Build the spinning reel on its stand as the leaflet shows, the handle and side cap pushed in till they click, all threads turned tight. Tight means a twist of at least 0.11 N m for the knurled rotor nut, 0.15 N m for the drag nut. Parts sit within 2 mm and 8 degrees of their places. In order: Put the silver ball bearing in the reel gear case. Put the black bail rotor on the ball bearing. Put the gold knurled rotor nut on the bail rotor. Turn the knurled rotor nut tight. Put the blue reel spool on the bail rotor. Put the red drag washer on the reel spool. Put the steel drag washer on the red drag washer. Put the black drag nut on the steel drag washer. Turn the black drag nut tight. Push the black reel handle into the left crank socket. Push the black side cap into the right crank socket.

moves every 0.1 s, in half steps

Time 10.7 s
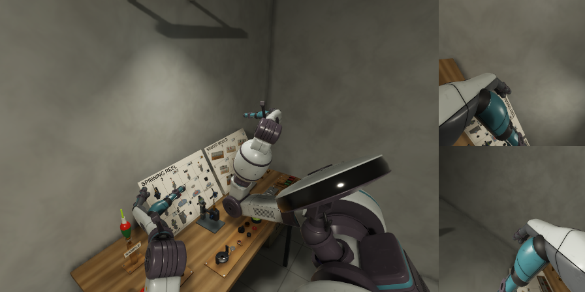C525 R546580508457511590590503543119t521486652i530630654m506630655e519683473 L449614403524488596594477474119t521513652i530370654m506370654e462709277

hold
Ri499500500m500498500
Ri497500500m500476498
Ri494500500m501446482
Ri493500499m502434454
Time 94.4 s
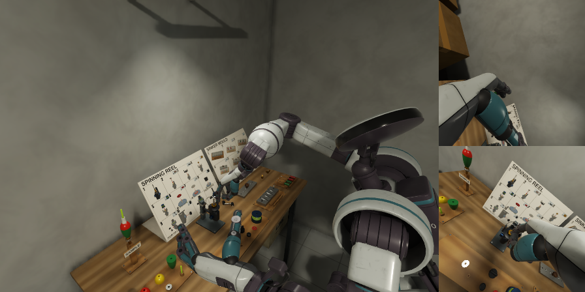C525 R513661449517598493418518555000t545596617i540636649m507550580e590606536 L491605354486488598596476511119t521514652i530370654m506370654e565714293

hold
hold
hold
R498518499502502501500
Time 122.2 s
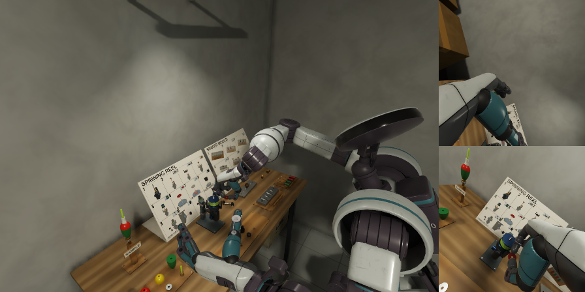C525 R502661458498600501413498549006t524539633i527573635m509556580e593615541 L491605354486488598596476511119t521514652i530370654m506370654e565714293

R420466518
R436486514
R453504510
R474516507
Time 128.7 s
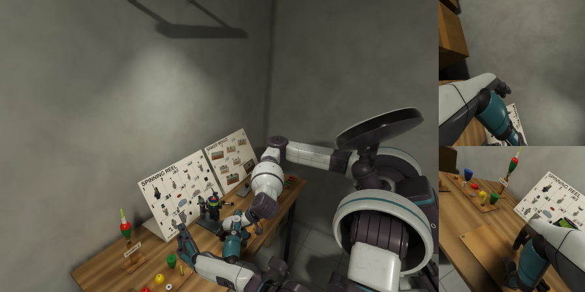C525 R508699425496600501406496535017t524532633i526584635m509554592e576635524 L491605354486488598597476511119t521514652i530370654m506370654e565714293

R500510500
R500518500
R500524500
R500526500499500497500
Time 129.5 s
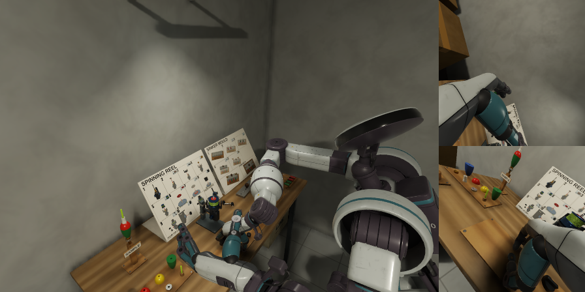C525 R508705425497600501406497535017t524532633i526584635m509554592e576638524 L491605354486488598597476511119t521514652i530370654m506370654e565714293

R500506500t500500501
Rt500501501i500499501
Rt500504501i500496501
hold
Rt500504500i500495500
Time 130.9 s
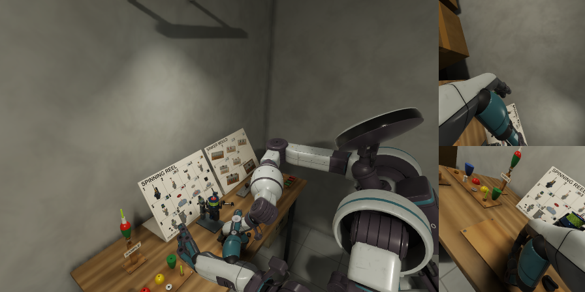C525 R508705425497600501406497535007t524537633i527575635m509554590e576638524 L491605354486488598597476511119t521514652i530370654m506370654e565714293

Rt500503499m500500496
Rm500500496
hold
Rm500500496
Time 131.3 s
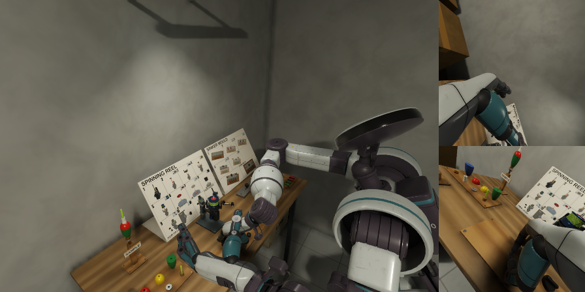C525 R508705425497600501406497535007t524537633i527575635m509554586e576638524 L491605354486488598597476511119t521514652i530370654m506370654e565714293

hold
Rm500500497
R500504500
Rm500501498
R500502500
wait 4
R500500500
hold
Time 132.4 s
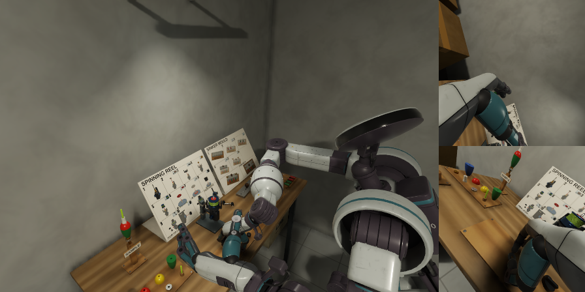C525 R508705425497600501406497535007t524537633i527575635m509555581e576638524 L491605354486488598597476511119t521514652i530370654m506370654e565714293

R500498500
R500496500
R500492500
R500490500i501496499
R500490500
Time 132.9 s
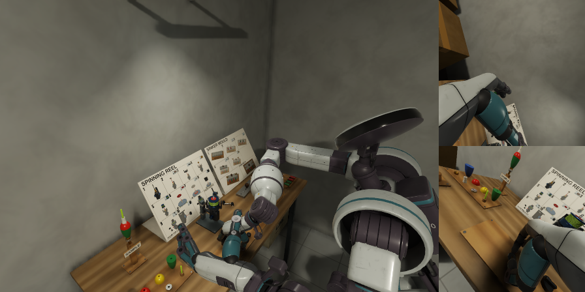C525 R508704425497600501406497535006t524538632i527574634m509555581e576637524 L491605354486488598597476511119t521514652i530370654m506370654e565714293

Rt500503500
Rt500502500i500498500
Rt500500501i499501501m500499512
Rt500503501i500498502
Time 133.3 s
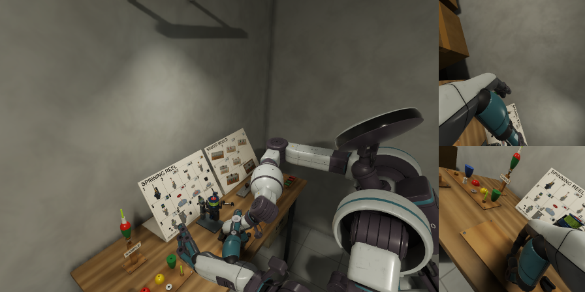C525 R508703425497600501406497535001t524541632i527571634m509554584e576637524 L491605354486488598597476511119t521514652i530370654m506370654e565714293

Rt500505501i500497501
Ri501496500
Rt500505500i501496500
Rt500497500i499507500
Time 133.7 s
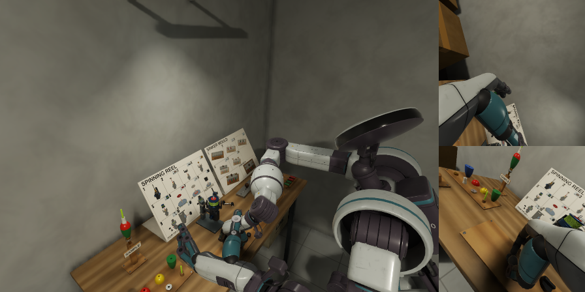C525 R508703425497600501406497535000t524546633i528567635m509554593e576637524 L491605354486488598597476511119t521514652i530370654m506370654e565714293

Rt500492500i498511500
Rt500489500i498514500
Rt500489501i499511500
Ri499507500
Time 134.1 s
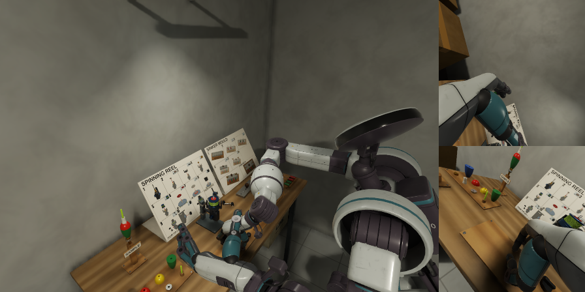C525 R508703425497600501406497535012t524536633i526581635m509554593e576637524 L491605354486488598597476511119t521514652i530370654m506370654e565714293

Rt500496500
hold
hold
R500502500
R500504500499500497500
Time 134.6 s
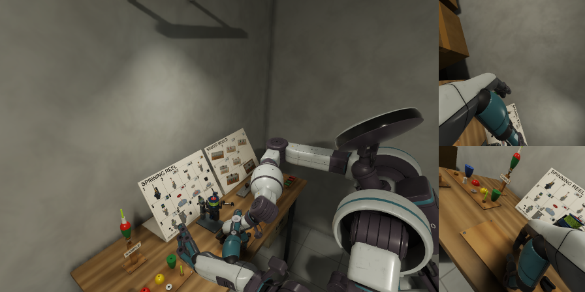C525 R508703425497600501406497535017t524532633i525585635m509554593e576637524 L491605354486488598597476511119t521514652i530370654m506370654e565714293

R500508500498500496500
R500510500498500496500
R500510500
R498506499
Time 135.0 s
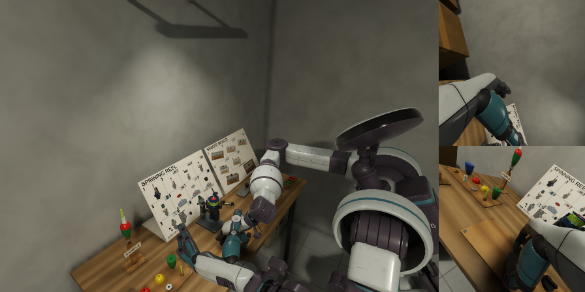C525 R509705425499600500406499535017t524532633i525584635m509554593e576639524 L491605354486488598597476511119t521514652i530370654m506370654e565714293

R498504499
R500504500
Rt500502500i500499501
Rt500505500i500496501
hold
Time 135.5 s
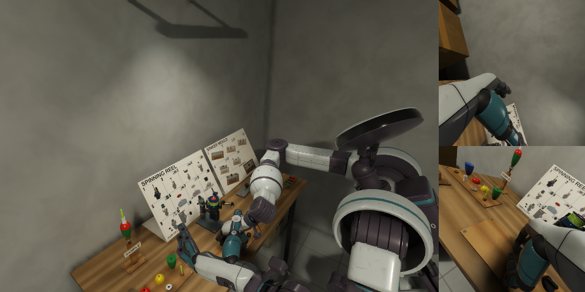C525 R508705425499600500406499535015t524534633i526583635m509554593e576639524 L491605354486488598597476511119t521514652i530370654m506370654e565714293

Ri501495500
Rt500502500i501495500
Ri501495501
Rt500502500i500496501
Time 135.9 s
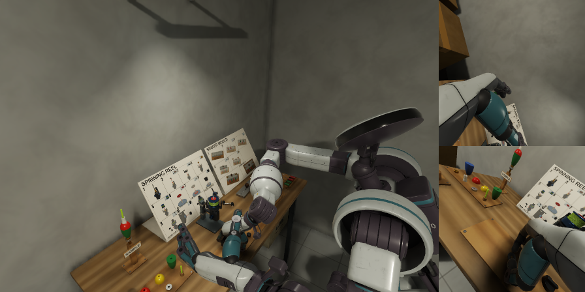C525 R508705425499600500406499535007t524538634i527576635m509554593e576639524 L491605354486488598597476511119t521514652i530370654m506370654e565714293

Rt500502500i500496501
Rt500499500i499500500
Rt500501499i500498499m500500499
Rt501503498i501496498m500499496
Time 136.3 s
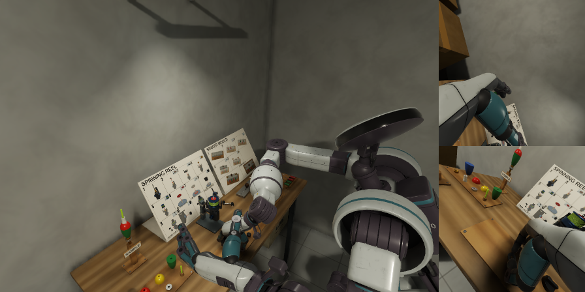C525 R508705425499600500406499535007t524537633i527575635m509554592e576639524 L491605354486488598597476511119t521514652i530370654m506370654e565714293

Rt500503498
Rt500504498i501495499m500500496
Rm500500496
Rm500500496
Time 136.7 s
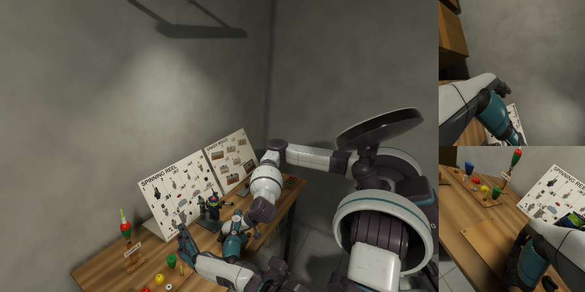C525 R508705425499600500406499535007t524537633i527574635m509554587e576639524 L491605354486488598597476511119t521514652i530370654m506370654e565714293

Rm500500496
hold
Rm500500496
R500498500
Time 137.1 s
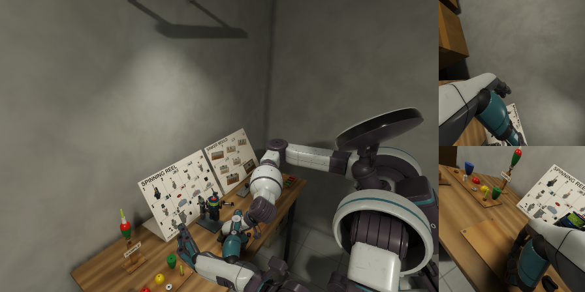C525 R508705425499600500406499535007t524537633i527574635m509554582e576639524 L491605354486488598597476511119t521514652i530370654m506370654e565714293

R500490500m500500497
R499470502m500501498
R496446507i500497498e503466507
R491424518t500503499i500498498m500501500e509452513
